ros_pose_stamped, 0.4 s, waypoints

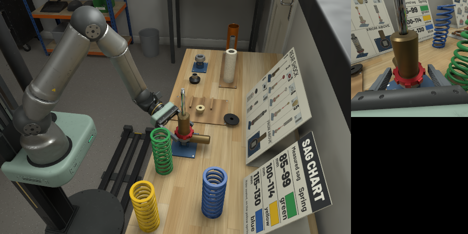R 527 149 76, 84 -44 -33, -46 -89 0, 85. Camera 667 -542 800, -17 72 -68, 98 19 -4
pose: {position: {x: 0.5272, y: 0.1490, z: 0.0761}, orientation: {x: 0.792, y: -0.195, z: 0.562, w: 0.137}}
gripper: {position: 0.0852}

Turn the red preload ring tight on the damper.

pose: {position: {x: 0.5304, y: 0.1472, z: 0.0769}, orientation: {x: 0.785, y: -0.223, z: 0.556, w: 0.156}}
